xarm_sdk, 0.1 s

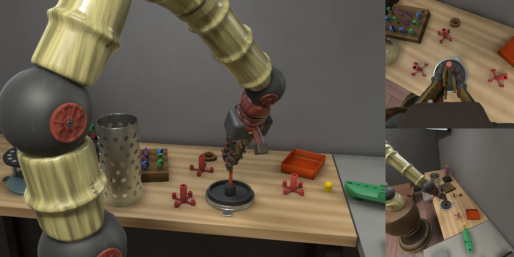R 437 -324 118, 53 9 -84, 18 -98 1, 7. Base. Camera -527 -82 606, 91 -14 -38, -15 -99 0
arm.set_servo_cartesian([437.4, -324.4, 117.6, 179.6, -32.6, 10.5])
arm.set_gripper_position(48)
base.move(0.0, 0.0, 0.0)

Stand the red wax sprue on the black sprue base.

arm.set_servo_cartesian([437.5, -324.1, 116.7, 179.4, -32.5, 10.5])
arm.set_gripper_position(191)
base.move(-0.1, 0.0, 0.0)
